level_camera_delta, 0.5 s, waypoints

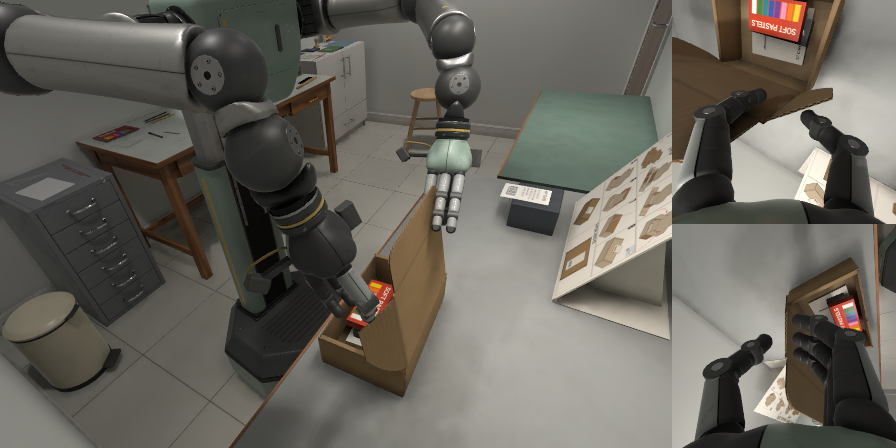R -4 364 328, 34 94 -2, -51 20 84, 23, tips 0 -23 143, 23 18 145, 0 18 146, -23 18 146. L 165 403 560, -13 91 -40, 34 42 84, 106, tips 0 29 145, 23 -28 147, 0 -94 136, -23 -95 135. Base. Camera 1388, -5 58 81, 100 9 0

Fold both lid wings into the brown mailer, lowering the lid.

R519555498500501500496t500502502i500499501m500500501r500500501 L500500500500500500501t500501501m500501500r500500500 B500500500
